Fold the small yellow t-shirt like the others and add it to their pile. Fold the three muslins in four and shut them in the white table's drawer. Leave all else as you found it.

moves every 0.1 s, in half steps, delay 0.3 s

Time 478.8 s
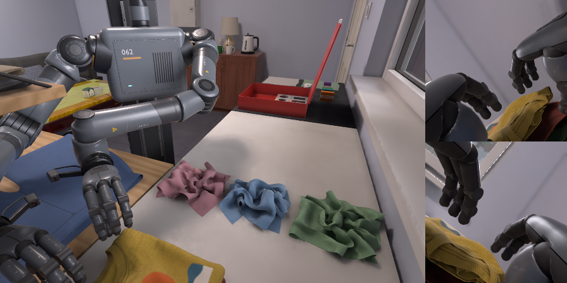C528 R447586298564571469564429470062t517508624i527586624m506586624r484586621e364570399 L457585323538571441461570559061t516492624i527414625m506414625r484414621e498553424

hold
hold
hold
hold
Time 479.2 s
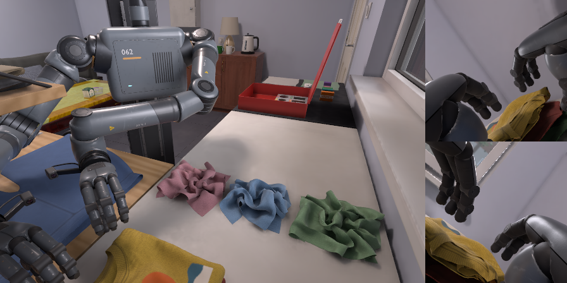C528 R446585299564571469564429470062t517508624i527586624m506586624r484586621e363571400 L456585324539571441461570559061t516492624i527414625m506414625r484414621e497553424

hold
L502498499
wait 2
L501500502
hold
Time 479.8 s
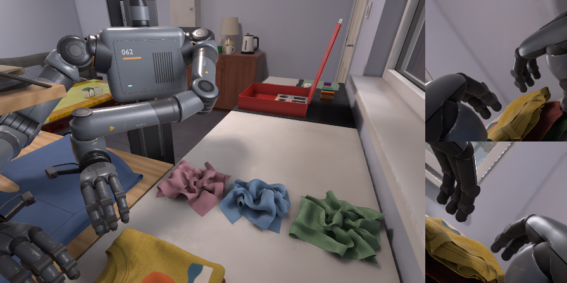C528 R446585299564571469564429470062t517508624i527586624m506586624r484586621e363571400 L456585324539571441461570559061t516492624i527414625m506414625r484414621e498553424

L506490506498504497500
L515468517492512495500
L522454524488518496500
L525450527487518494500
L524450528487518494500
L521452527487518494500
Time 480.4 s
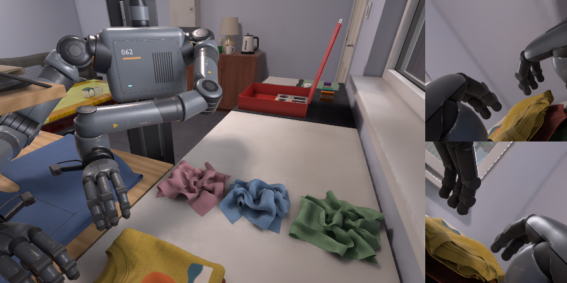C528 R446586299564570469564429470062t517508624i527586624m506586624r484586621e363571400 L458580326536568436466573559061t517492624i527414625m506414625r484414621e508553425

L529462517490520495500
L542476503493522497500
L551484495495524499500
L552488494496524500500
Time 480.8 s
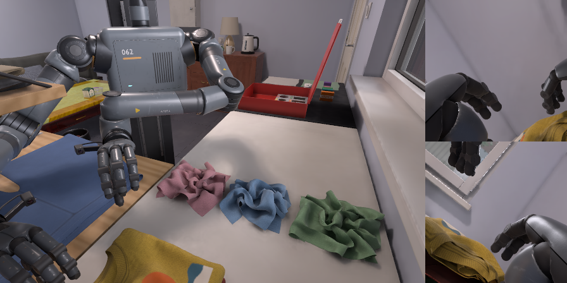C528 R446586299564570469564429470062t517508624i527586624m506586624r484586621e363571400 L463569332529560425478580556061t517492624i527414625m506414625r484414621e523551428

L552488494496526500500
L551488492496526500500
L551488492496524500500
L551488492495524503500
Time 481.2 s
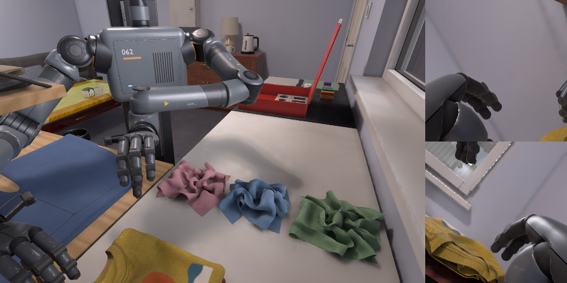C528 R446586299564571469564429470062t517508624i527586624m506586624r484586621e363571400 L473566330516557419489582556061t517492624i527414625m506414625r484414621e539547436

L551486492495526503500
L554486493496526500500
L554488493496526500500
L551488492496526500500
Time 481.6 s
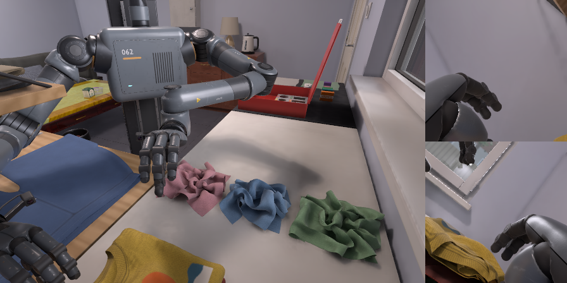C528 R446585299564570469564429470062t517508624i527586624m506586624r484586621e363571400 L484563329499554416499584554061t517492624i527414625m506414625r484414621e550542445

L551488492496524500500
L551486492496524500500
L550486491494526501500
L550484491494526501500
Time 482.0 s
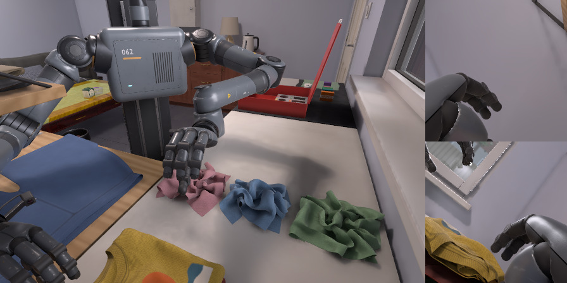C528 R446585299564571469564429470062t517508624i527586624m506586624r484586621e363571400 L495560327483551416509586550061t517492624i527414625m506414625r484414621e557540453

L549486492496526500500
L553488491496524500500
L548496494497518499500
L525500499
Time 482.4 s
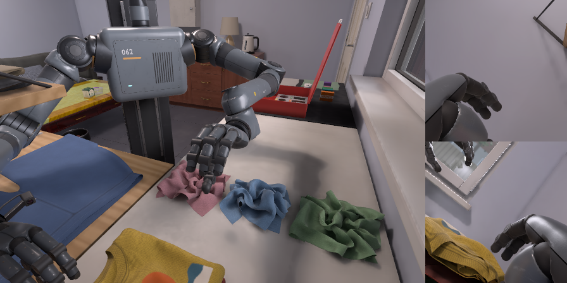C528 R446585299564571469564429470062t517508624i527586624m506586624r484586621e363571400 L505557325466548419519588545061t517492624i527414625m506414625r484414621e555552458

L504496500498502501500
hold
hold
hold
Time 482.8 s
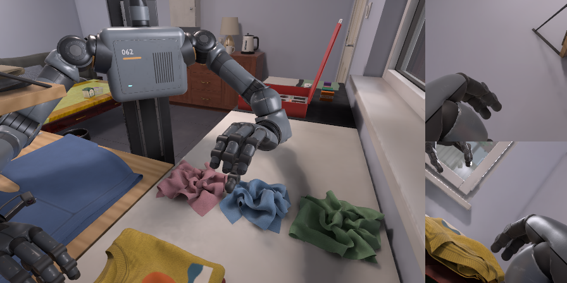C528 R446586299564571469564429470062t517508624i527586624m506586624r484586621e363571400 L513556324458548423523588541061t517492624i527414625m506414625r484414621e548563458

L498500501
hold
L497500499
hold
hold
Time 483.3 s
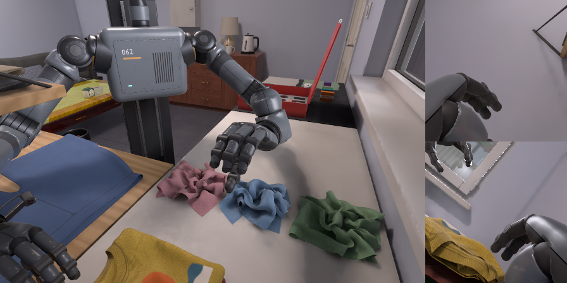C528 R446586299564571469564429470062t517508624i527586624m506586624r484586621e363571400 L512556324457547423523588541061t517492624i527414625m506414625r484414621e548563458

hold
Le491512501
Le481524500
Le474530499
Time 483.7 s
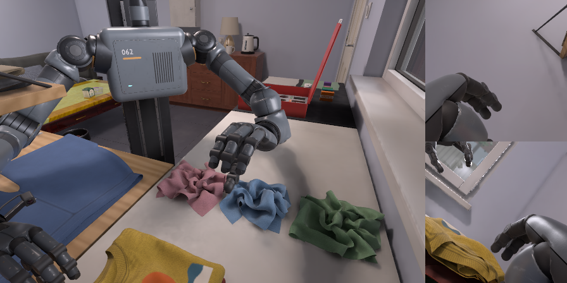C528 R446586299564571469564429470062t517508624i527586624m506586624r484586621e363571400 L512556324457547423523588541061t517492624i527414625m506414625r484414621e548563458

Le471530499
L499498503503500498500e483516499
L492492507515500491500e518480503
L488488512527500486500e547448504
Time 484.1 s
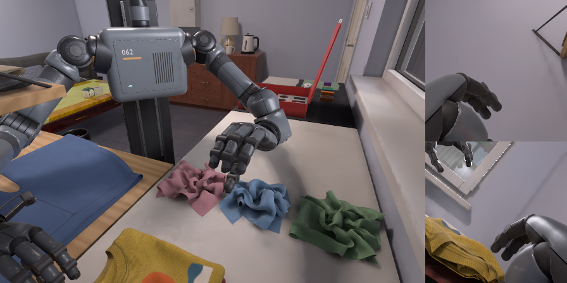C528 R446585299564571469564429470062t517508624i527586624m506586624r484586621e363571400 L512556324457547423523588541061t517492624i527414625m506414625r484414621e543569458

L487486513528500485500e549440501
L486488511528500485500
L487488510530500484500
L486488508528496485500
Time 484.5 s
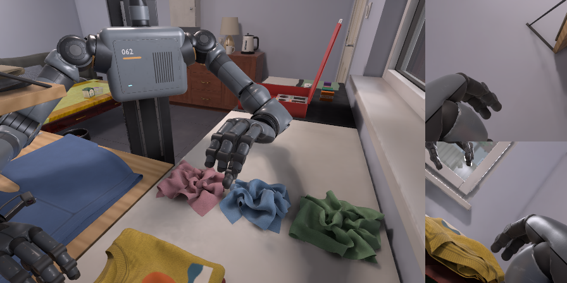C528 R446585299564571469564429470062t517508624i527586624m506586624r484586621e363571400 L510555326461560430530580553061t517492624i527414625m506414625r484414621e550561458

L482488509525486492500
L478486506523480496500
L479486503522476498500
L478486502522476498500
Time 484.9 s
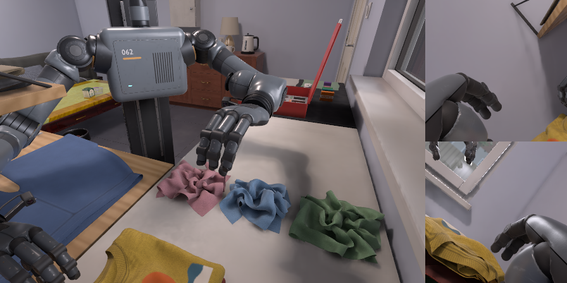C528 R446586299564571469564429470062t517508624i527586624m506586624r484586621e363571400 L508553328471578444536563569061t517492624i527414625m506414625r484414621e551555455

L478486502520476498500
L479486503520476498500
L479486503521478497500
L479488503521478497500
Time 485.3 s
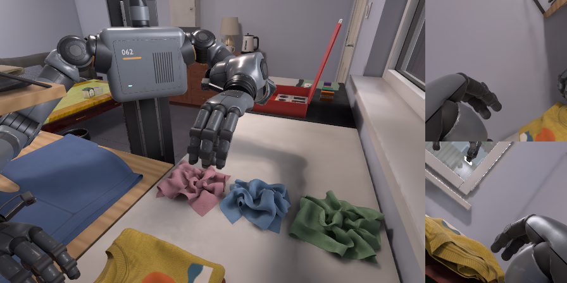C528 R446585299564571469564429470062t517508624i527586624m506586624r484586621e363571400 L503550330481587454523549584061t517492624i527414625m506414625r484414621e547555449

L479488503521476497500
L479486503521476497500
L478486502521478497500
L479488501522478498500
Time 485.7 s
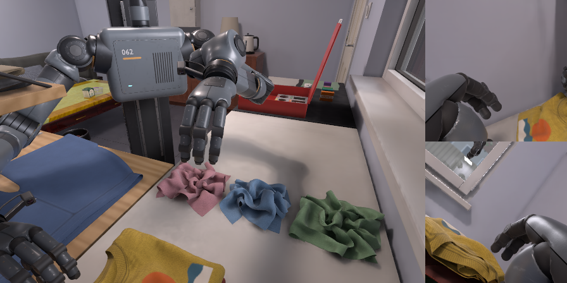C528 R446585299564571469564429470062t517508624i527586624m506586624r484586621e363571400 L499548331491593466508535593061t517492624i527414625m506414625r484414621e543550441

L479488501522478498500
L480488502521476497500
L480488502521476497500
L482490501519482496500
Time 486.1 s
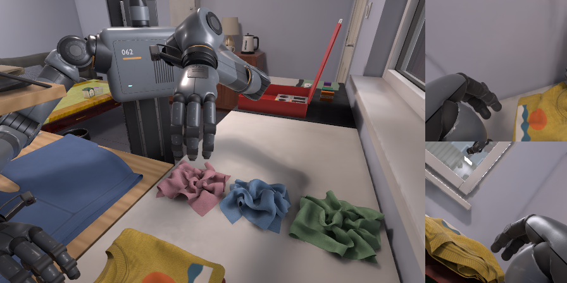C528 R446585299564571469564429470062t517508624i527586624m506586624r484586621e363571400 L495545332497598481491519598061t517492624i527414625m506414625r484414621e537543433

L489494502510490497500
hold
hold
hold
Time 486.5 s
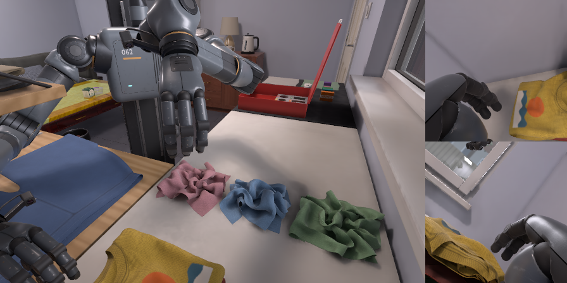C528 R446586299564571469564429470062t517508624i527586624m506586624r484586621e363571400 L491543333502600495476506597061t517492624i527414625m506414625r484414621e530537427

L500500500
R500500500501500502500t500497500i500502500m500502500r500502500
R505498501502500503500
R511498503503500505500t500497500i500503500m500503500r500503500
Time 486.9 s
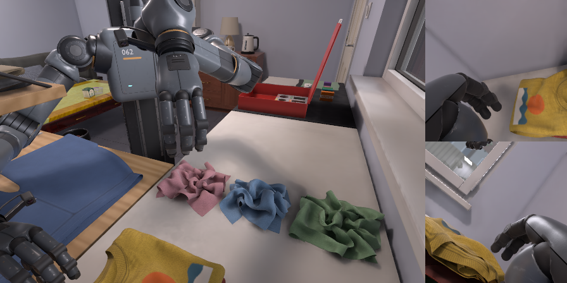C528 R446585299564571469564429470062t517508624i527586624m506586624r484586621e363571400 L491543333502600495475505597061t517492624i527414625m506414625r484414621e530537427

R513498502501502506500t500497500i500503500m500503500r500503500
R512496500501502506500t500497500i500504500m500504500r500504500
R510496501503500505500t500496500i500504500m500504500r500504500
R511498503503500505500i500503500m500503500r500503500
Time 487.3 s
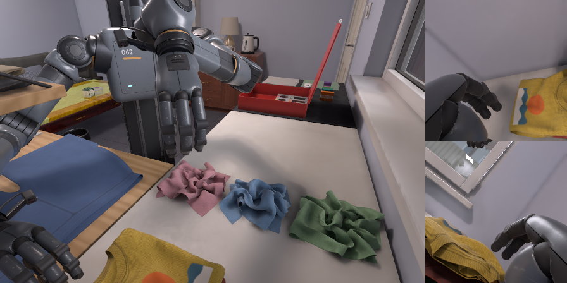C528 R447586299562573471566432468067t517505624i527588625m506589624r484589621e362569399 L491543333502600495475506597061t517492624i527414625m506414625r484414621e530537427

R513498502504502507500t500496500i500503500m500503500r500503500
R513498502502502508500t500496500i500503500m500504500r500503500
R511498503501500506500t500496500i500504500m500504500r500504500
R511498503503500505500m500503500r500504500
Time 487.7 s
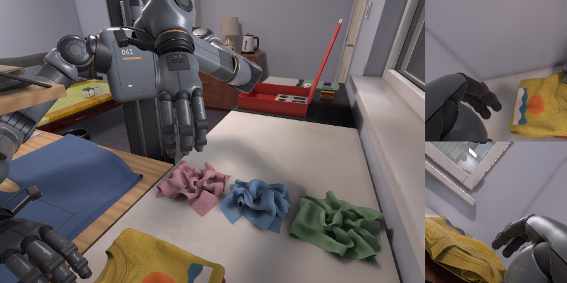C528 R450585299558576472568435466075t516501624i528593625m506593624r483593621e362567397 L491543333502600495475506597061t517492624i527414625m506414625r484414621e530537427

R513498502503500505500t501497500i500503500m500503500r500504500
R512500500504500507500t501497500i500504500m500504500r500504500
R511502498505502509500e499482487
R509506499503502510500t500497500i500503500m500503500r500502500
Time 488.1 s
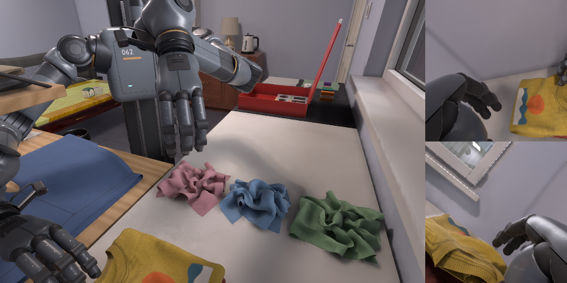C528 R452585300554580473571440464084t516496624i528597625m506597624r483598621e362565395 L491543333502600495475506597061t517492624i527414625m506414625r484414621e530537427

R509508499503500510500i500501500
R508508498503500510500t500498499i500502500m500502500r500502500
R510506497505502509500t500499500i500501500m500502500r500502500
R510506497505502509500t500498499i500502499m500503500r500503500
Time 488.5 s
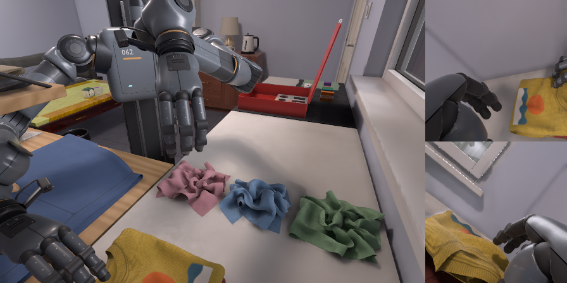C528 R454586300549584475575445462093t517492623i529602625m506601624r483601621e363562392 L491543333502600495475506597061t517492624i527414625m506414625r484414621e530537427

R510506497503502510500i500501500m500502500
R508508498502500508500
R504510500502500503500t500499500
R503512501
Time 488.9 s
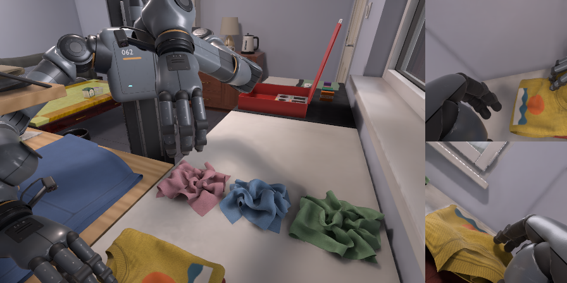C528 R456588299542588478578452459096t517490623i529603624m506604625r482604621e365560390 L491543333502600495475506597061t517492624i527414625m506414625r484414621e530537427

R500512500
R498512501
R501512502
R501512502
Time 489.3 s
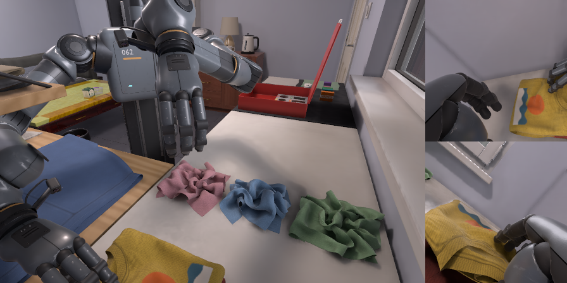C528 R457590299540589479579455458096t517489622i529604624m506604624r482604621e366560389 L491543333502600495475506597061t517492624i527414625m506414625r484414621e530537427

R500512500
R500510500
hold
hold
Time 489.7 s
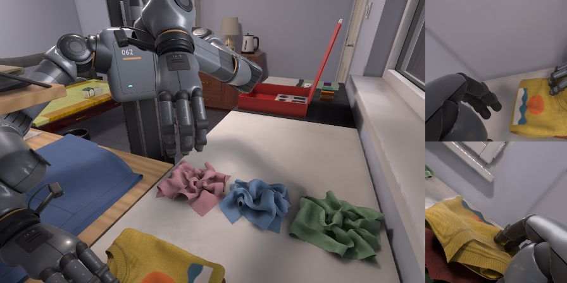C528 R457593299540589479579455458096t517489623i529604624m506604624r482604621e367561390 L491543333502600495475506597061t517492624i527414625m506414625r484414621e530537427

hold
R495500503
R491500505
R491500505
R491500505
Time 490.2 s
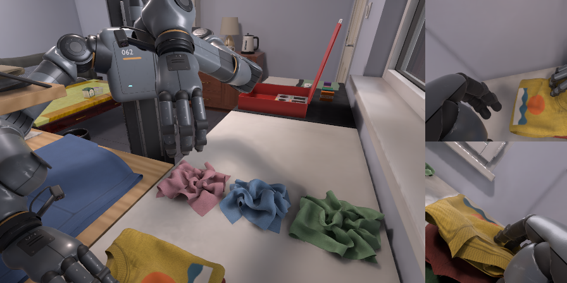C528 R457594299540589479579455458096t517489623i529604624m506604624r482604621e366562390 L491543333502600495475506597061t517492624i527414625m506414625r484414621e530537427

R492500507
R492500507
R491500505
R490500506
